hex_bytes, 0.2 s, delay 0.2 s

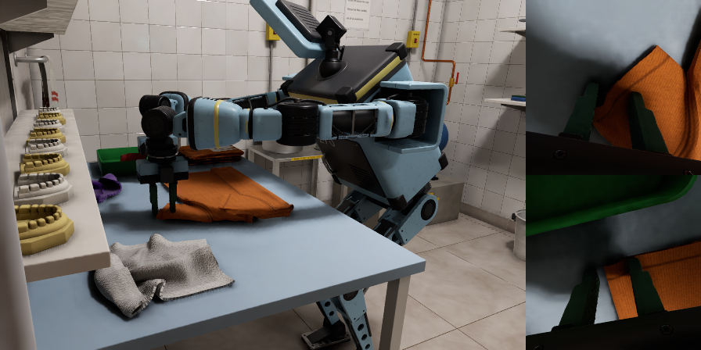R -309 355 1180, 2 100 1, 89 -2 45, 31. L -229 355 897, -1 100 0, 89 1 45, 31. Base. Camera 1129, 1 28 96, 100 -3 0

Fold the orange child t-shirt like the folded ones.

8038278007FF809800D097F68137F5800800800D28800800800
